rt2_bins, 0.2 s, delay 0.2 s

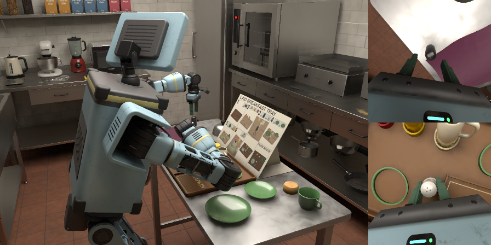R 366 64 38, 38 20 -90, 49 -87 1, 33. L 552 559 97, 0 0 -100, -72 -69 0, 59. Base. Camera -155 -1157 742, 33 87 -36, 93 -36 -3

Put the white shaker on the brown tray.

0 128 128 130 128 128 128 143 128 128 123 128 128 128 117 128 128 128
